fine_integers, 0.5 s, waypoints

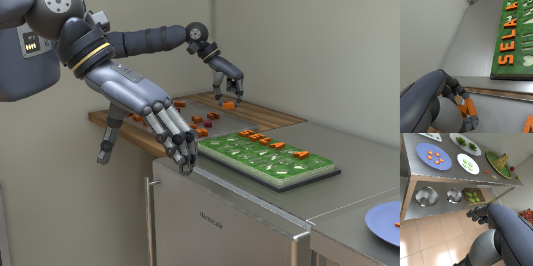R 473 -386 252, 0 0 -100, 100 0 0, 96, tips 15 -12 123, 21 106 124, 4 106 125, -13 107 122, -28 104 102. L 433 553 91, -1 0 -100, -100 7 1, 19, tips 15 -23 124, 15 -69 125, 7 -45 63, -10 -41 57, -22 -41 51. Base. Camera 696 -1068 510, -20 93 -30, 98 21 -2
47257,-38638,25178,22211,22202,4,9600,1494,-1205,12306,2111,10566,12424,395,10633,12532,-1254,10669,12162,-2815,10436,10223,43261,55271,9116,21368,-22925,-53,1882,1504,-2291,12431,1496,-6890,12530,673,-4457,6328,-980,-4107,5709,-2156,-4104,5133,0,0,0

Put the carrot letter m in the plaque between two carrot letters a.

47290,-38643,25166,22217,22208,10,9600,1492,-1200,12307,2113,10562,12425,393,10631,12533,-1256,10666,12164,-2816,10434,10224,51306,45486,9658,24909,-19042,36,397,1585,-3478,12128,1678,-5820,12285,673,-4503,6305,-983,-4187,5628,-2095,-4059,5152,-23,2,-1
